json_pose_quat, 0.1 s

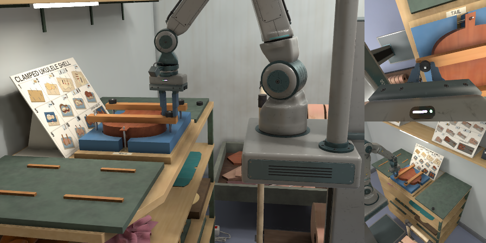R 411 22 1008, 0 0 -100, 99 -15 0, 27. Base. Camera 104 1244 1346, 20 -94 -28, -98 -20 -4
{"arm": {"position": [0.411, 0.022, 1.008], "rotation": [0.000, 0.758, 0.652, -0.002], "gripper": 0.027}, "base": [0.000, 0.000, 0.000]}

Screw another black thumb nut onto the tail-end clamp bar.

{"arm": {"position": [0.410, 0.023, 1.009], "rotation": [0.000, 0.881, 0.472, 0.003], "gripper": 0.023}}
